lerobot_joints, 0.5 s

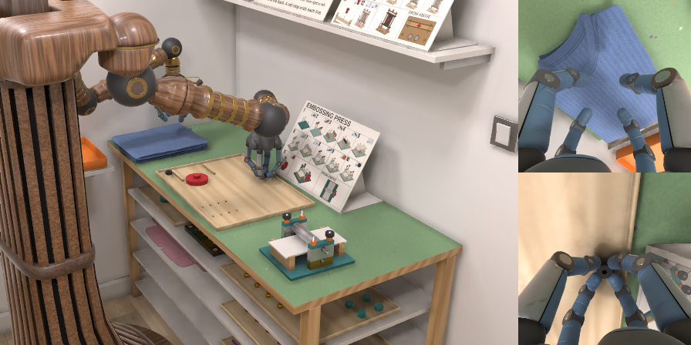R joints 15 68 -91 71 69 -82 112, 745 23 24, 0 1 -100, 59 -80 0, 24, tips 0 -22 179, 20 0 179, 0 22 179, -21 0 179. L joints 62 48 -58 94 44 -116 98, 665 508 136, 0 0 -100, 0 -100 0, 70, tips 0 45 179, 45 0 179, 0 -45 179, -45 0 179. Torso joints 371. Base. Camera -706 -1751 1030, 57 71 -40, 78 -62 1
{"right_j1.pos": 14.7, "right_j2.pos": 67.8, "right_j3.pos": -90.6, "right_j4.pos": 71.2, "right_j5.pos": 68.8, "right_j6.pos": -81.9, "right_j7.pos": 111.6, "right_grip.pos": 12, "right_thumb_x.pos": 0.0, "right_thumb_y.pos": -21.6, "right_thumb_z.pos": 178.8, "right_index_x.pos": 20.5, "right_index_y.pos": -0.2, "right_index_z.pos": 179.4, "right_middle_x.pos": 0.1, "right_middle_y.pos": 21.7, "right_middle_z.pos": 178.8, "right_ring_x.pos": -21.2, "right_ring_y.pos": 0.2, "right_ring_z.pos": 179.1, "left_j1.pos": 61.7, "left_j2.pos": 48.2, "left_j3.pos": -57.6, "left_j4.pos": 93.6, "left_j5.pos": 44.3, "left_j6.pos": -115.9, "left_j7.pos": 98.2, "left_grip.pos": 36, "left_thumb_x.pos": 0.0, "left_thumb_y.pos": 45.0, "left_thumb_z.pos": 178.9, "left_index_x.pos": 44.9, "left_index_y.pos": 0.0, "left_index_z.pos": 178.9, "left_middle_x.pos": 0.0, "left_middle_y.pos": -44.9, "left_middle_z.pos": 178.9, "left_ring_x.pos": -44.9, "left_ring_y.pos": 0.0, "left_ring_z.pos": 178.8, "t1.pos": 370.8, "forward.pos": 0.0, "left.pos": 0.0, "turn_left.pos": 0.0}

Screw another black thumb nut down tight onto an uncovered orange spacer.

{"right_j1.pos": 15.1, "right_j2.pos": 69.1, "right_j3.pos": -91.1, "right_j4.pos": 72.4, "right_j5.pos": 70.1, "right_j6.pos": -82.4, "right_j7.pos": 112.1, "right_grip.pos": 3, "right_thumb_x.pos": 0.0, "right_thumb_y.pos": -16.0, "right_thumb_z.pos": 176.1, "right_index_x.pos": 13.5, "right_index_y.pos": -0.1, "right_index_z.pos": 175.3, "right_middle_x.pos": 0.1, "right_middle_y.pos": 14.4, "right_middle_z.pos": 175.0, "right_ring_x.pos": -14.3, "right_ring_y.pos": 0.3, "right_ring_z.pos": 175.0, "left_j1.pos": 61.8, "left_j2.pos": 48.1, "left_j3.pos": -57.6, "left_j4.pos": 93.7, "left_j5.pos": 44.3, "left_j6.pos": -116.0, "left_j7.pos": 98.2, "left_grip.pos": 36, "left_thumb_x.pos": 0.0, "left_thumb_y.pos": 44.9, "left_thumb_z.pos": 179.2, "left_index_x.pos": 44.6, "left_index_y.pos": 0.0, "left_index_z.pos": 179.3, "left_middle_x.pos": 0.0, "left_middle_y.pos": -44.6, "left_middle_z.pos": 179.3, "left_ring_x.pos": -44.6, "left_ring_y.pos": 0.0, "left_ring_z.pos": 179.3, "t1.pos": 371.2, "forward.pos": -0.1, "left.pos": 0.0, "turn_left.pos": 0.0}
